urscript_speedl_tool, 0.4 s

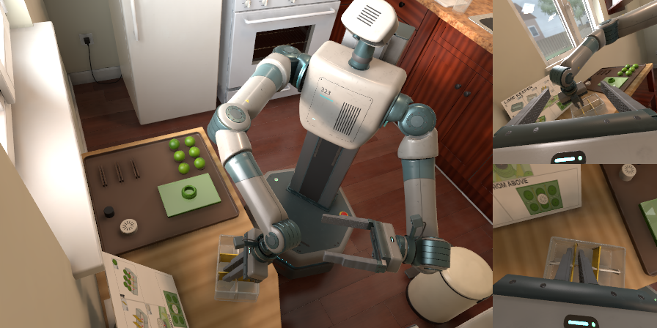R 56 990 436, -44 90 1, 1 0 100, 17. L 289 779 452, -98 7 17, 18 29 94, 128. Base. Camera 1041, 8 75 65, 99 -11 0

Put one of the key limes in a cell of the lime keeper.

speedl(in_tool([0.036, 0.015, -0.084, -0.01, -0.02, 0.00]), a=5) # right
rq_move(222) # right
speedl(in_tool([0.000, 0.000, 0.000, 0.00, 0.00, 0.00]), a=5) # left
rq_move(0) # left
set_base([0.000, 0.000, 0.000])
